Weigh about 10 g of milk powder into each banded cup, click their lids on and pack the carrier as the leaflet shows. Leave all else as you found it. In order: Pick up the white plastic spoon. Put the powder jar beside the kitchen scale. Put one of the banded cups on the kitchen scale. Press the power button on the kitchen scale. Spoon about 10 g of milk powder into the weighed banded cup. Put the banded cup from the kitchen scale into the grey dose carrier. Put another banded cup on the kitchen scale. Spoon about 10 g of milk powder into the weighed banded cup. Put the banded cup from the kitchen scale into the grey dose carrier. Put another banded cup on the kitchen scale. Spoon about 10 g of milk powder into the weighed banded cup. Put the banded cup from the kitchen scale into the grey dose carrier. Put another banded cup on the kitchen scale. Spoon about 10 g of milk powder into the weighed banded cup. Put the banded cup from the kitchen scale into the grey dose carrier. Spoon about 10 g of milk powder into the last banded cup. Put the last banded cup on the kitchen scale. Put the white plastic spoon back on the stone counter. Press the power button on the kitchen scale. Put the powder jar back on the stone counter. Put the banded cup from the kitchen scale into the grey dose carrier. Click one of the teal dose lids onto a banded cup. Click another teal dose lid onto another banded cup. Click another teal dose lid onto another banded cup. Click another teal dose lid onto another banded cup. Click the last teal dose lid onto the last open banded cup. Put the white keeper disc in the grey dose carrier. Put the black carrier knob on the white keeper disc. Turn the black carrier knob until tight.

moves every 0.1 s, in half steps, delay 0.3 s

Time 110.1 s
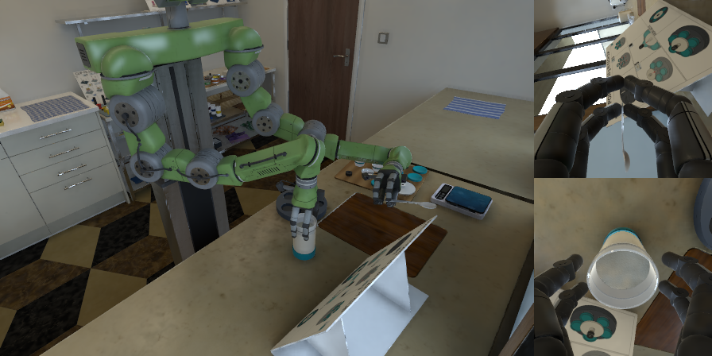C532 R520657435500600501537500593086t518449647i518550647m482551647r482449647e447614452 L577637437453504412521597493000t518507646i518494646m482493646r482507646e533620513

Ri500488500m500488500r500511500
Rt500505500i500488500m500488500r500512500
Rt500505500i500488500m500488500r500512500
Rt500510500i500500499m500500499r500506500
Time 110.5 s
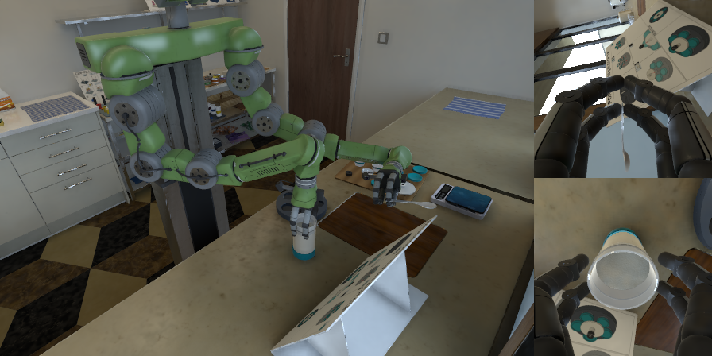C532 R520657435500600501537500593067t518459647i518542647m482542647r482457647e447614452 L577637437453504412521597493000t518507646i518494646m482493646r482507646e533620513

Rt500505499i500493499m500494499r500507499
Rt500512497i500481495m500481495r500519495
Rt500518495i500466491m500467491r500529492
Rt500520495i500466490m500466490r500530491
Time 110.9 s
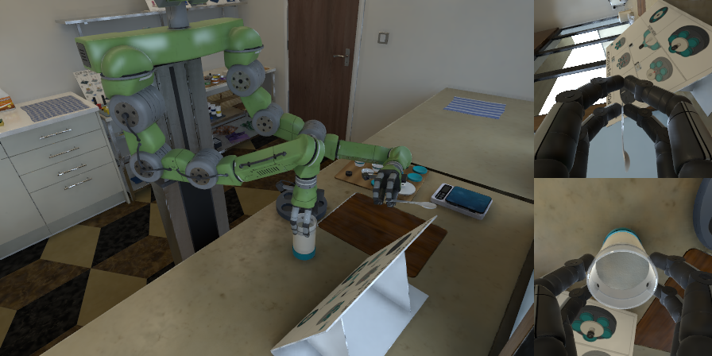C532 R520657435500600500538500593058t518464647i518538647m482538647r482463647e447614452 L577637437453504412521597493000t518507646i518494646m482493646r482507646e533620513

R497490501m500468491
R497478501i500468491r500531491
R498462499
R496454499
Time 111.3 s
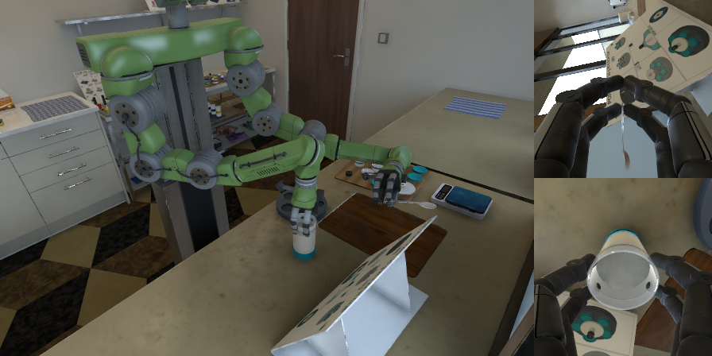C532 R520657435500600501538500593055t519465647i518536646m482535646r482464647e447613452 L577637437453504412521597493000t518507646i518494646m482493646r482507646e533620513

R496458501
R496470501
R498484499
R498492499
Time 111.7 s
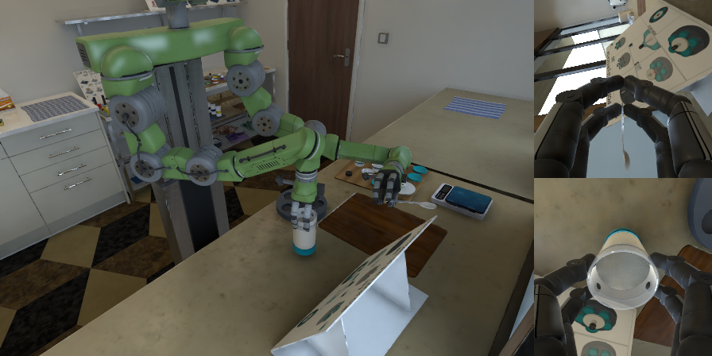C532 R520650435500600501538499593055t519465647i518536646m482535646r482464647e448609452 L577637437453504412521597493000t518507646i518494646m482493646r482507646e533620513

hold
hold
R496498501
hold
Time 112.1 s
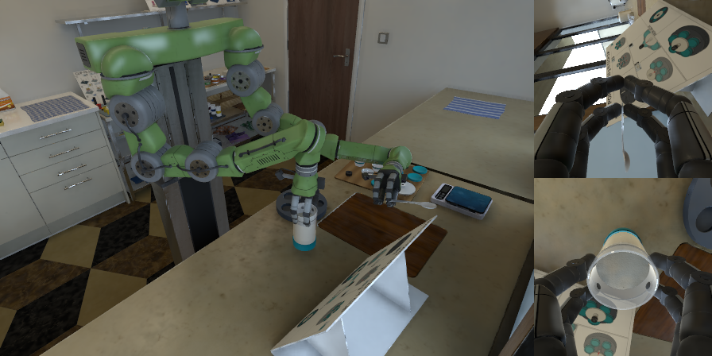C532 R520647435500600501538500593055t519465647i518536646m482535646r482464647e448607451 L577637437453504412521597493000t518507646i518494646m482493646r482507646e533620513

hold
R498498499
hold
hold
hold
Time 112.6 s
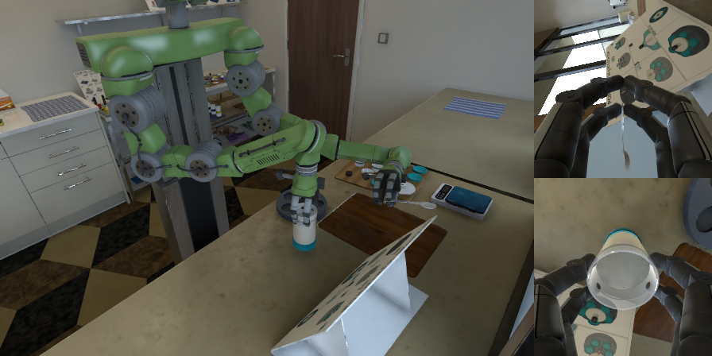C532 R520647435500600501538500593055t519465647i518536646m482535646r482464647e448607451 L577637437453504412521597493000t518507646i518494646m482493646r482507646e533620513

R489494488500504500500 L485490495500502500500
R480488470500508500500 L472480489500506500500
R468482445501514498500 L453466478501510498500
R458476425499520497500e479482474 L435452468503516499500e486504491
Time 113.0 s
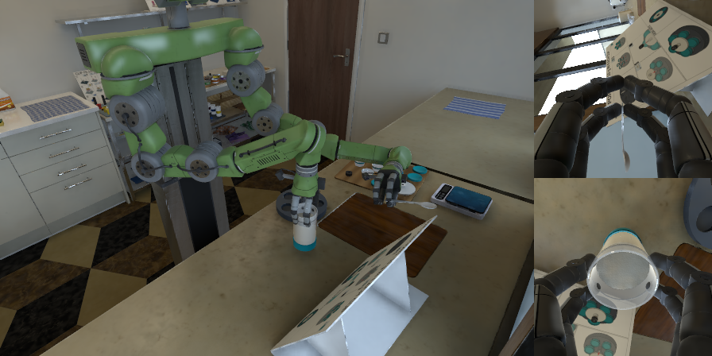C532 R520647434500600501539500592055t519465647i518536646m482535646r482464647e448607451 L576637436452504412521597493000t518507646i518494646m482493646r482507646e533620513

R451474414498524499500e488486485 L429450455502518501500e478496476
R450472410499526502500 L430452445500518500500
R454474409499524502500e488474466 L437460437497518501500e494496479
R456472410500524500500e489472465 L448462436497518501500
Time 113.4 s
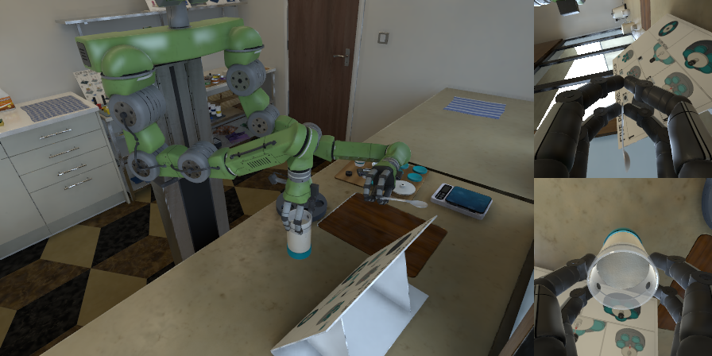C532 R512643419501600500551499586055t519465647i518536646m482535646r482464647e443605446 L564628430444505417521597492000t518507646i518494646m482493646r482507646e527621510

R454472411500526500500e491476463 L463472452500514500500e506488475
R452472410497526501500 L476482471500508500500
R449472413497524501500 L485490487
R446470415498524499500
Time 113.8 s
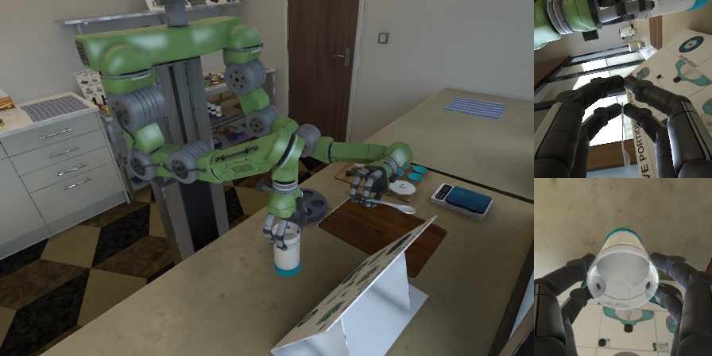C532 R502637399501600501566499575055t519465647i518536646m482535646r482464647e440600439 L553621417434505425519598489000t518507646i518494646m482493646r482507646e526619502

R445470418500524500500
R447472425500522500500
R460478444497516501500
R476486465497512501500
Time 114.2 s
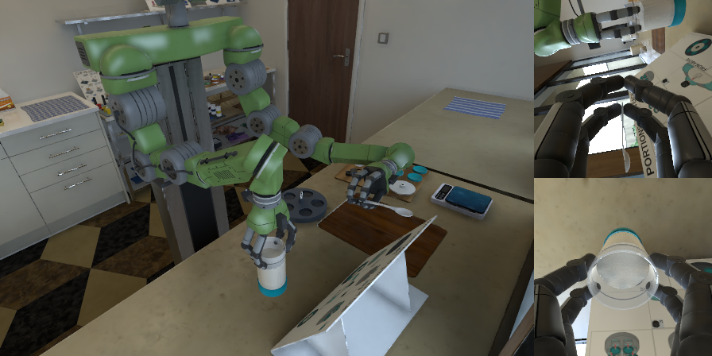C532 R491632380501600501579499561055t519465647i518536646m482535646r482464647e438595430 L551619415433504426519598489000t518507646i518494646m482493646r482507646e526619501

R488490485
hold
hold
hold
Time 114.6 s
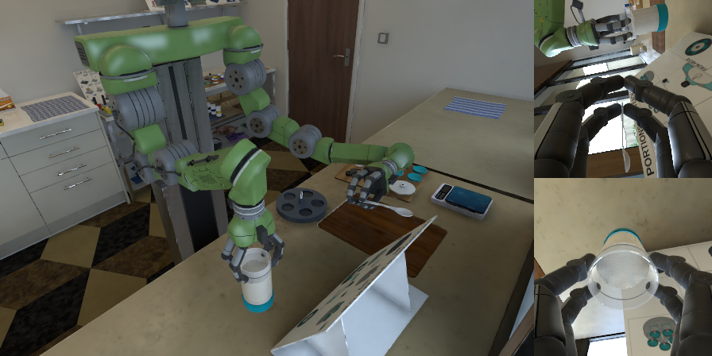C532 R485629371500600500584500554055t519465647i518536646m482535646r482464647e437593426 L551620415433504426519598489000t518507646i518494646m482493646r482507646e526619501

hold
hold
R499498502
L499500502
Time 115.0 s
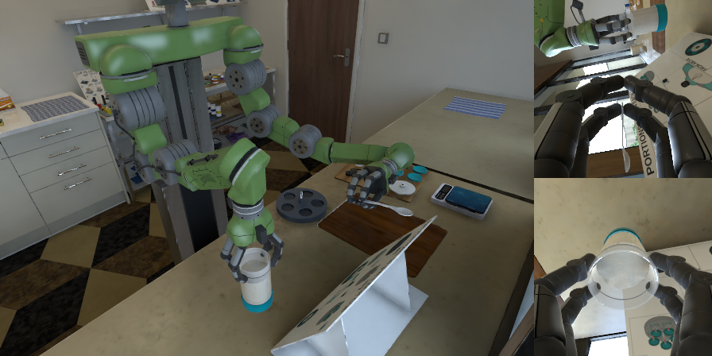C532 R485629371500600500584500554055t519465647i518536646m482535646r482464647e437593426 L551619415433504426519598489000t518507646i518494646m482493646r482507646e526619501

hold
hold
hold
hold
